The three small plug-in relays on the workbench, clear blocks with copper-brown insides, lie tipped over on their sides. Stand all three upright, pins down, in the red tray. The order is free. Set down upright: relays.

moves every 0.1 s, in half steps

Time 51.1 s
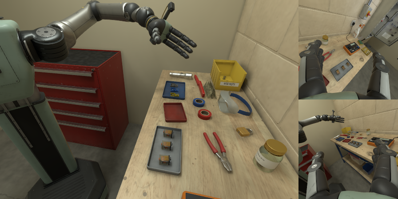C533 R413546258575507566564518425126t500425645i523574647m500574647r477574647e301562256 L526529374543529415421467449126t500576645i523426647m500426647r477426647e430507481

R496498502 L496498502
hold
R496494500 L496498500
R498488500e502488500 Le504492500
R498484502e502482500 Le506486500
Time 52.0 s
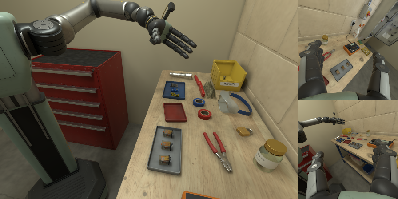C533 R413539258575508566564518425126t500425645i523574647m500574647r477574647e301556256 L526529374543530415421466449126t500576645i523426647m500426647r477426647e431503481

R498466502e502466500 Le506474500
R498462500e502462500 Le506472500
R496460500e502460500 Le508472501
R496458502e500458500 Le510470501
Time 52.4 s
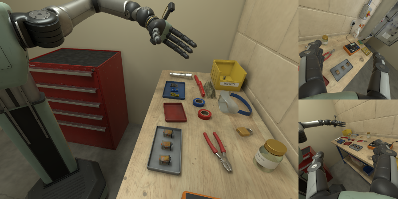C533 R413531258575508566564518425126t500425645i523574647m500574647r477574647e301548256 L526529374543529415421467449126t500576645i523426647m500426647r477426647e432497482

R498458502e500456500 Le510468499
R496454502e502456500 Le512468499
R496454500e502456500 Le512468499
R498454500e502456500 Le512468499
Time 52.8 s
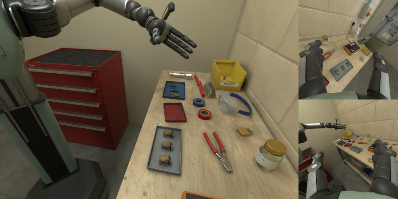C533 R413521258575508566564518425126t500425645i523574647m500574647r477574647e301538256 L526529374543530415421467449126t500576645i523426647m500426647r477426647e434490482

R496456502e502458500 Le512470497
R496456502e500458500 L498496500e514470497
R496458502e500458500 Le514470497
R496462502e502460500 Le514472497
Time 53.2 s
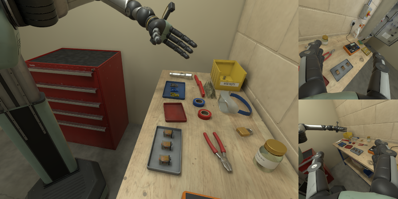C533 R413512258575508566564518425126t500425645i523574647m500574647r477574647e301529256 L526529374543530415421467449126t500576645i523426647m500426647r477426647e436483481

R496462502e502458500 Le514470497
R498466500e502462500 L496498502e514474497
R496468500e502466500 Le512478497
R496474502e502474500 Le512482497
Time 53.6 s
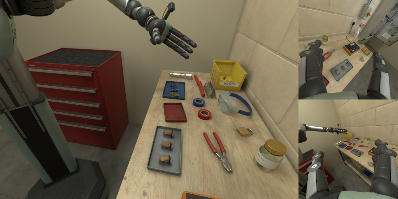C533 R413505258575508566564518425126t500425645i523574647m500574647r477574647e301521256 L526529374543530415421467448126t500576645i523426647m500426647r477426647e438478481

R496476502e500476500 L498494500e510484497
R496480502e500482498 Le510488497
R496484500e502486498
R496488500e502488498
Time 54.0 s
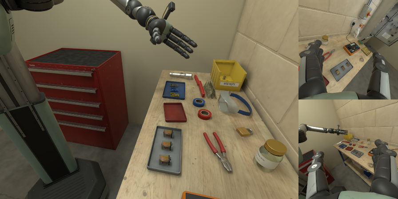C533 R413502258575508566564518425126t500425645i523574647m500574647r477574647e301517256 L526529374543530415421467448126t500576645i523426647m500426647r477426647e440475480

hold
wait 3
Li500499500r500499500
Li500492496r500492496
Li500484492r500484492
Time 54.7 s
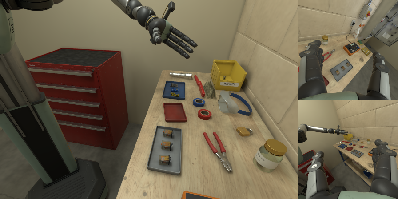C533 R413501258575508566564518425126t500425645i523574647m500574647r477574647e301517256 L526529374543530415421467448126t500576645i523424646m500426647r477424646e440474480

Li500481489r500481489
Li500483489r500483489
Li500487491r500487491
Li500491493r500491493
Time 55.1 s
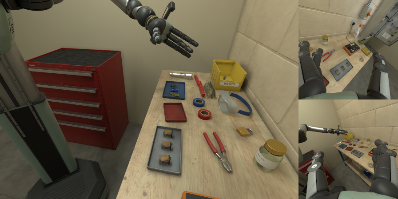C533 R413501258575508566564518425126t500425645i523574647m500574647r477574647e301517256 L526529374543530415421467448126t500576645i523402633m500426647r477402633e440474480

hold
hold
Li500497497r500497497e506496496
Le511478491
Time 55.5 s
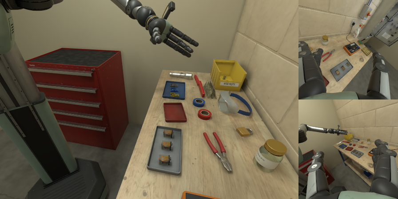C533 R413501258575508566564518425126t500425645i523574647m500574647r477574647e301516256 L526529374543530415421467448126t500576645i523400632m500426647r477400632e440474480

Le517464483
Le519462481
Le521466479
Le519464479
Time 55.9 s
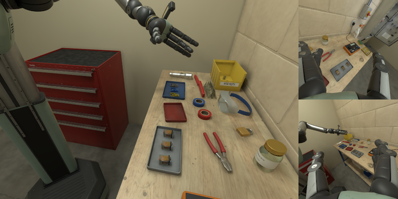C533 R413501258575508566564518425126t500425645i523574647m500574647r477574647e301516256 L526529374543530415421467448126t500576645i523400631m500426647r477400631e443466477

Le520466477
Le522464473
L492506497504500502500t500497500i500498498m500503500r500498498e522464471
L485530489515498509500t500494500m500506500e522466471
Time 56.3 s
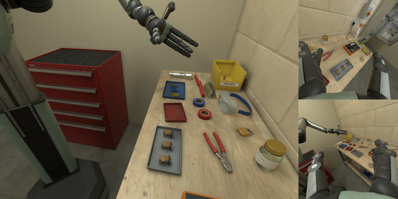C533 R413501258575508566564518425126t500425645i523574647m500574647r477574647e300517256 L526530374543531415421467448126t500575645i523400631m500427647r477400631e447457471

L474550476533494512500t500491500m500509500
L462566467557488510500t500490500m500510500
L454572467574486501500t500490500m500510500
L454568471573490487500t500492500m500510500
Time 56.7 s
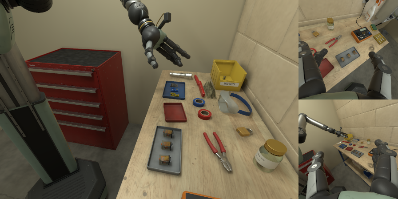C533 R413501258575508566564518425126t500425645i523574647m500574647r477574647e300517256 L519545368546563437428485433106t500563646i523401632m500439647r477401632e453448462

L458566473568494478500t500494500m500511500
L463558478554498474500t500494499m500511500
L471550482538502472500t500494499m500511500
L475544486528502474500t500493500m500511500
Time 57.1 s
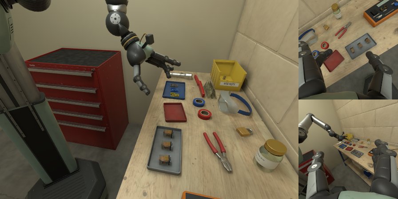C533 R413501257575507566564518425126t500425645i523574647m500574647r477574647e300517256 L511558363559573466430526433086t500556645i523401632m500452647r477401632e470457450

L475544486526502474500t500492500m500511500
R496498504 L477544484520500473500t500491500m500505500
L483542487507492478500t500491500m500505500
L487540489497486482500t500491500m500504500
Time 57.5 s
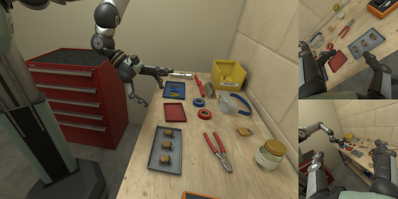C533 R413501258575508566564518425126t500425645i523574647m500574647r477574647e300517256 L507567360572565476437546437068t500547645i523401632m500461647r477401632e481487444

L485540483491484483500t500491500e489684477
L487540485489484483500t500492500e465676482
L491548489487474489500t500495499i500498498m500513498r500498498e451650489
L495556482472454500500t500500499i500497497m500501500r500497497e435650486
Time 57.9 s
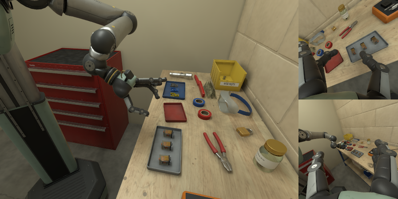C533 R413501258575508566564518425126t500425645i523574647m500574647r477574647e300517256 L505577356581555482452546425054t500539645i523401632m500467647r477401632e475522440

L501560482467446508500t500498500
L507552484479460513500
L513534487491478511500
L511520493
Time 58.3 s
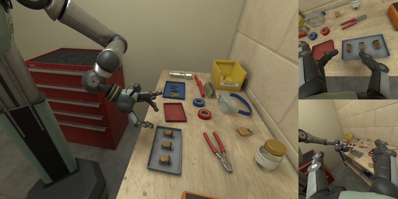C533 R413501258575507566564518425126t500425645i523574647m500574647r477574647e300517256 L506588354580560498475531408054t500537645i523401632m500466647r477401632e464543435

L504508498
hold
hold
hold
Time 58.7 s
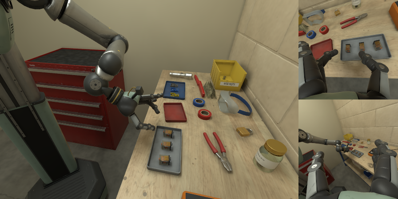C533 R413501258575508566564518425126t500425645i523574647m500574647r477574647e300517256 L507590353580560498475530408053t500537645i523401632m500466647r477401632e466541435

hold
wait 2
L496496502
hold
hold
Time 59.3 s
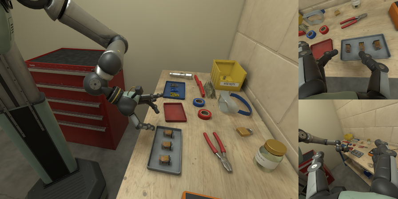C533 R413501258575507566564518425126t500425645i523574647m500574647r477574647e300517256 L507590353580561498475530408053t500537645i523401632m500466647r477401632e465542435

hold
L506516506500500502500t500497500m500503500
L513534513498502502500t500495500m500505500
L517536513t500495500m500505500
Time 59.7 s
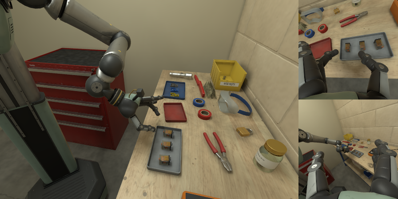C533 R413501258575507566564518425126t500425645i523574647m500574647r477574647e300517256 L508593354579561497474529408049t500535645i523401632m500468647r477401633e472534433

L519530515t500495500m500506500
L513528513t500495500m500506500
L515528513498500502500t500494500m500506500e533436486
L517532509498502504500t500494500m500506500e523444487
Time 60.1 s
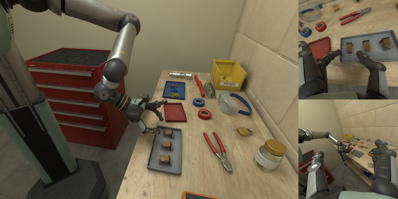C533 R413501258575507566564518425126t500425645i523574647m500574647r477574647e300517256 L512600356579561496474528408037t500529645i523401632m500475647r477401633e482518429

L520534507t500494500m500506500e519460483
L520534501498502502500t500494500m500506500
L522534499t500494500m500506500
L516526499t500494500m500506500
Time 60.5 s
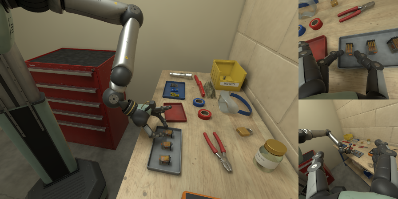C533 R413501258575508566564518425126t500425645i523574647m500574647r477574647e300517256 L518607356579561495473527408023t500523645i523401632m500481647r477401633e485512425

L508514499t500494500m500506500
Lt500499500m500502500
L498502502t500496499i500497497m500508497r500497497
Lt500493497i500501500m500514494r500501500
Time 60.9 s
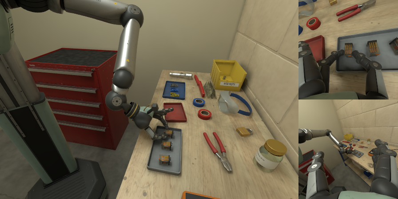C533 R413501258575507566564518425126t500425645i523574647m500574647r477574647e300517256 L519609356579562495473527408018t500520645i523401633m500483647r477401633e485512424

Lt500490496i500504503m500518492r500504503
Li500505504r500505504
Lt500490496i500504503m500518493r500504503
hold
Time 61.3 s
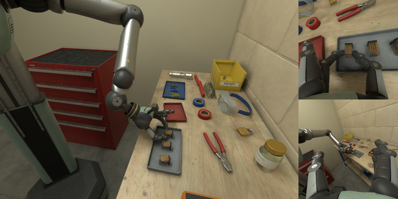C533 R413501258575507566564518425126t500425645i523574647m500574647r477574647e300517256 L519609356579562495473527408016t500519645i523409639m500485647r477409639e485512424

L496496502i500502501r500502501
L494480506
L493458512498498500500
L498440524482488503500
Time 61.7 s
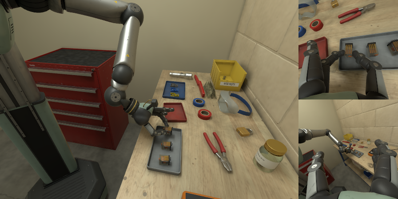C533 R413501258575508566564518425126t500425645i523574647m500574647r477574647e300517256 L519604357578562495474524407016t500519645i523415642m500485646r477415642e485511427

L504430534464476506500
L508444537443464512500
L510466533429454515500
L510478527427450517500
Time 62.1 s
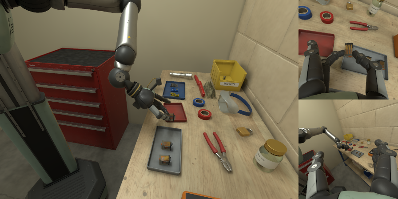C533 R413501258575508566564518425126t500425645i523574647m500574647r477574647e300517256 L521594365575565489503479402016t500519645i523415643m500485646r477415643e482499439

L510484527424448521500
L510488527426448523500
L512488529428446525500
L512490531428444527500
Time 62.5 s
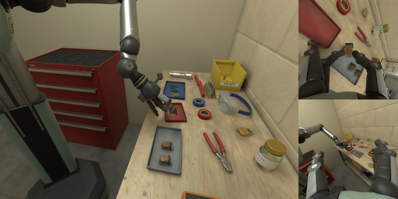C533 R413501258575508566564518425126t500425645i523574647m500574647r477574647e300517256 L524591370569570480545437437016t500519645i523415643m500485646r477415643e479490447

L512492531430444529500
L512494529434444530500
L514494529434442532500
L512496529434442534500
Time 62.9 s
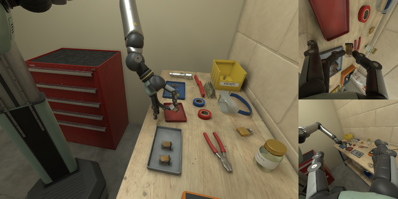C533 R413501258575508566564518425126t500425645i523574647m500574647r477574647e300517256 L527591376563573472575434498016t500519645i523415643m500485646r477415643e476482452

L512496527437442536500
L512496529439440538500
L512498529439440540500
L514500531441440542500
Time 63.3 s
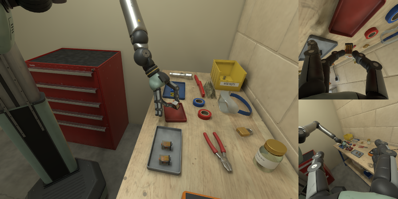C533 R413501258575508566564518425126t500425645i523574647m500574647r477574647e300517256 L530591382555575464577471557016t500519645i523415643m500485646r477415643e473477455

L518500531447442541500
L518508527464458530500
L516516523481478515500
L511514515492492505500
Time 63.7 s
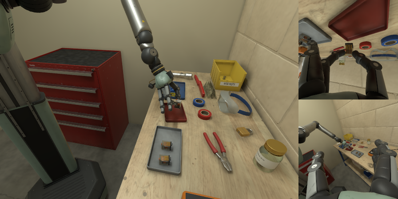C533 R413501258575508566564518425126t500425645i523574647m500574647r477574647e300517256 L535594388551576461561500579016t500519645i523415643m500485646r477415643e472477456

L503506508
L500500504
L498498502
hold
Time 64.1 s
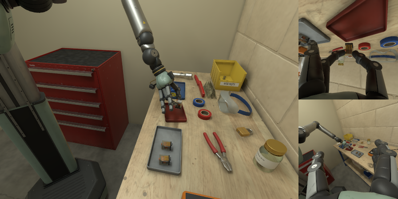C533 R413501258575508566564518425126t500425645i523574647m500574647r477574647e300517256 L535594388551576460561500579016t500519645i523415643m500485646r477415643e472477456

hold
L500520494
L503542488500502500500
L505550488
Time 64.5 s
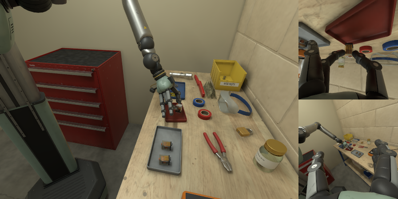C533 R413501258575508566564518425126t500425645i523574647m500574647r477574647e300517256 L536600387551576460562501579016t500519645i523415643m500485646r477415643e474481454

L505544490500502498500
L500530496
R494498502 L498514500
L498502502500500500500
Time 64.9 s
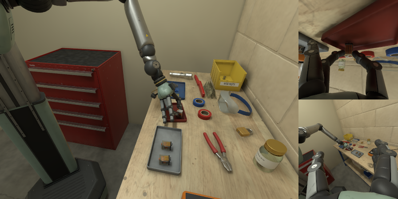C533 R413501258575508566564518425126t500425645i523574647m500574647r477574647e300517256 L537606386551576459562500578016t500519645i523415643m500485646r477415643e477487451

hold
hold
hold
Lt500492497i500497498m500513495r500497498
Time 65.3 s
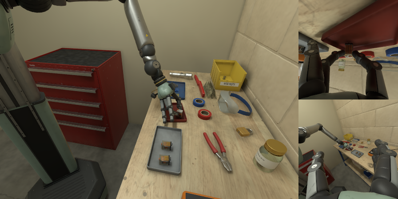C533 R413501258575508566564518425126t500425645i523574647m500574647r477574647e300517256 L537606386551576459562500578016t500519645i523415643m500485646r477415643e477487451

L496500500500502500500t500497499i500499499m500504499r500499499
Lt500501500i500499500m500499500r500499500
hold
Lt500501500i500498499r500498499
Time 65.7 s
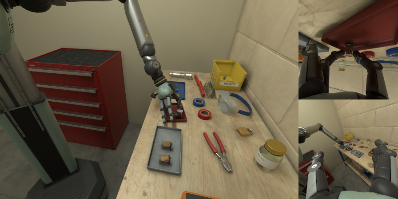C533 R413501258575508566564518425126t500425645i523574647m500574647r477574647e300517256 L537606386550576459563500578019t500521645i523416643m500483647r477416643e477487451

Lt500501500m500499500
Lt500503500i500498499m500496500r500498499
Lt500507500i500493495m500491500r500493495
L496494502t500510500m500489500
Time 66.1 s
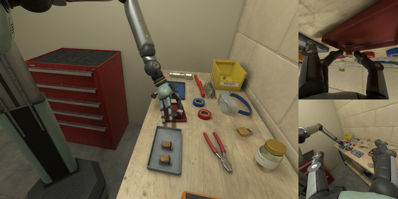C533 R413501258575508566564518425126t500425645i523574647m500574647r477574647e300517256 L537607386550576459563500578029t500525645i523413641m500478647r477413641e477487451

L494488504t500508500i500489492r500489492
L486474505t500504500
L476460502t500501500i500493494r500493494
L459444487506506494500i500492493r500492493
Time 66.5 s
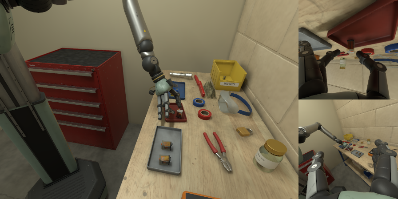C533 R413501258575508566564518425126t500425645i523574647m500574647r477574647e300517256 L533601386550576459563500578041t500530645i523405636m500472647r477405636e475483453

L448436470517516487500i500493494r500493493e478466525
L451450461534536474500i500492493r500491493
L461472457549552463500
L471490460557556460500r500496496
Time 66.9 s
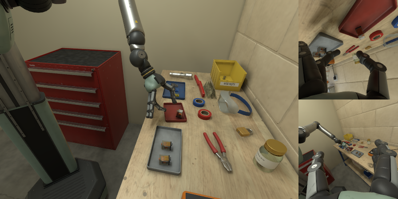C533 R413501258575507566564518425126t500425645i523574647m500574647r477574647e300517256 L524592378556576465579466551041t500530645i523400631m500471647r477398630e473478455

L475494460561558460500r500499499
L475498460563560462500
L474498462565558464500
L474500462564556466500i500497497
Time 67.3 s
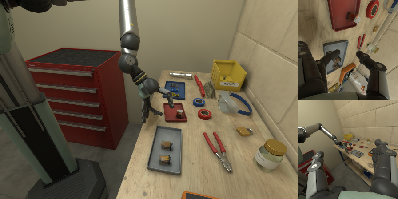C533 R413501258575508566564518425126t500425645i523574647m500574647r477574647e301517256 L519591369563573475574433490041t500530645i523400631m500471647r477397629e477485450

L477500460566556468500
L477504460570554471500
L477504458572554473500
L479506458572554475500
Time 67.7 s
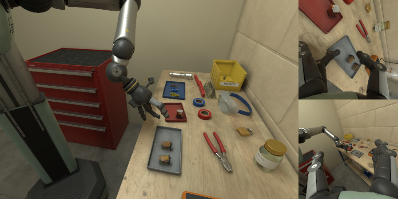C533 R413501258575508566564518425126t500425645i523574647m500574647r477574647e300517256 L514592360570570485542443430041t500530645i523400631m500471647r477398629e482497441

L480506465568548478500
L485502477547532487500
L493500491522514493500
L498500500510506497500
